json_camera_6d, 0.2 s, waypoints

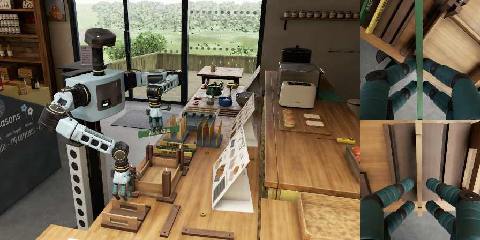R -251 339 1387, 0 94 35, -25 34 -91, 15, tips 19 -16 131, 19 16 131, -19 16 131, -19 -16 131. L -132 53 1714, 1 93 37, 36 34 -87, 1, tips 19 8 131, 19 -9 131, -19 -9 131, -19 9 130. Base. Camera 1676, 0 -94 -35
{"right": {"position": [-0.251, 0.339, 1.387], "rotation": [0.967, 0.090, -0.237, -0.253, 0.335, -0.907], "gripper": 0.015, "thumb": [0.019, -0.016, 0.131], "index": [0.019, 0.016, 0.131], "middle": [-0.019, 0.016, 0.131], "ring": [-0.019, -0.016, 0.131]}, "left": {"position": [-0.132, 0.053, 1.714], "rotation": [0.932, -0.137, 0.335, 0.362, 0.340, -0.868], "gripper": 0.001, "thumb": [0.019, 0.008, 0.131], "index": [0.019, -0.009, 0.131], "middle": [-0.019, -0.009, 0.131], "ring": [-0.019, 0.009, 0.130]}, "base": [0.000, 0.000, 0.000]}

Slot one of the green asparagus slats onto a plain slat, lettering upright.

{"right": {"position": [-0.250, 0.339, 1.387], "rotation": [0.969, 0.088, -0.229, -0.246, 0.329, -0.912], "gripper": 0.016, "thumb": [0.019, -0.016, 0.131], "index": [0.019, 0.016, 0.131], "middle": [-0.019, 0.016, 0.131], "ring": [-0.019, -0.015, 0.131]}, "left": {"position": [-0.168, 0.072, 1.656], "rotation": [0.692, -0.268, 0.671, 0.722, 0.251, -0.645], "gripper": 0.000, "thumb": [0.019, -0.015, 0.117], "index": [0.019, 0.026, 0.107], "middle": [-0.019, 0.025, 0.108], "ring": [-0.019, -0.023, 0.109]}, "base": [-0.001, 0.000, 0.000]}
